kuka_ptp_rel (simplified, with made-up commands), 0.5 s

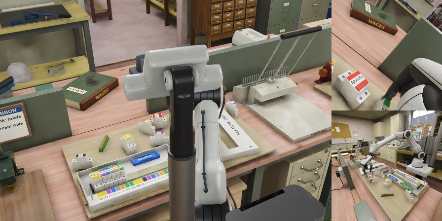R joints 27 35 79 18 42 -59, 754 -254 93, 0 0 -100, 100 4 0, 22, tips 21 36 176, 21 96 178, 9 62 94, -14 58 84, -30 58 76. Torso joints 424. Base. Camera -516 406 1009, 76 -37 -53, -45 -89 -3

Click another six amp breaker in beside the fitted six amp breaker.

PTP_REL {A1 -1.37, A2 -5.40, A3 1.15, A4 -7.75, A5 1.44, A6 11.86}
GRIP(7.4)
SET_index({index_x 0.2, index_y -1.0, index_z -0.5})
SET_middle({middle_x 0.1, middle_y 1.4, middle_z -3.5})
SET_ring({ring_x -0.1, ring_y 2.2, ring_z -2.9})
SET_little({little_x -0.4, little_y 0.8, little_z -1.9})
